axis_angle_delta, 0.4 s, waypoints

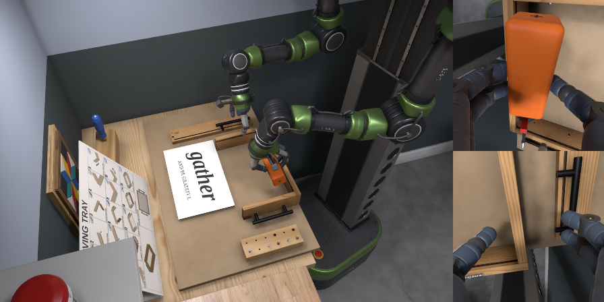R 361 -216 970, -2 -10 -100, -26 -96 10, 71, tips 0 -45 146, 12 43 147, -12 44 147. L 396 20 999, -35 2 -94, 90 -29 -34, 35, tips 0 28 145, 12 -25 145, -12 -25 145. Base. Camera 893 571 1951, -33 -55 -77, -84 54 -3

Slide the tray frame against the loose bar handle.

right position: -0.9 2.2 -0.6; rotation: 0.94 -0.14 0.30 0.7; gripper: 4.0; thumb: 0.0 1.5 0.0; index: 0.0 -1.4 0.0; middle: 0.0 -1.4 0.0
left position: 0.0 0.0 0.1; rotation: 0.08 -0.98 0.18 0.1; gripper: 2.0; thumb: 0.0 -3.8 -1.8; index: 0.0 2.7 -1.0; middle: 0.0 3.0 -1.3
base: 0.0 0.0 0.0
